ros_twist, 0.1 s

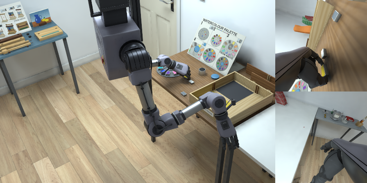R 439 -401 128, 25 23 -94, -2 -97 -24, 96, tips 15 -12 123, 26 105 124, 5 106 125, -16 106 122, -40 102 103. L 507 309 19, 54 27 -80, -58 80 -12, 19, tips 15 -22 125, 22 -68 126, 5 -44 73, -11 -40 65, -27 -37 59. Base. Camera -222 -1359 1307, 17 77 -61, 96 -28 -8

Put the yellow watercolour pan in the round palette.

right_twist: {linear: {x: 0.000, y: 0.000, z: 0.000}, angular: {x: 0.00, y: 0.00, z: 0.00}}
right_gripper: {position: 0.096}
right_thumb: {thumb_x: 0.000, thumb_y: 0.000, thumb_z: 0.000}
right_index: {index_x: 0.000, index_y: 0.000, index_z: 0.000}
right_middle: {middle_x: 0.000, middle_y: 0.000, middle_z: 0.000}
right_ring: {ring_x: 0.000, ring_y: 0.000, ring_z: 0.000}
right_little: {little_x: 0.000, little_y: 0.000, little_z: 0.000}
left_twist: {linear: {x: -0.003, y: 0.013, z: 0.070}, angular: {x: 0.00, y: 0.00, z: 0.09}}
left_gripper: {position: 0.004}
left_thumb: {thumb_x: -0.008, thumb_y: -0.015, thumb_z: -0.003}
left_index: {index_x: 0.000, index_y: 0.015, index_z: -0.002}
left_middle: {middle_x: 0.000, middle_y: 0.000, middle_z: 0.000}
left_ring: {ring_x: 0.000, ring_y: 0.000, ring_z: 0.000}
left_little: {little_x: 0.000, little_y: 0.000, little_z: -0.013}
cmd_vel: {linear: {x: 0.000, y: 0.000}, angular: {z: 0.00}}
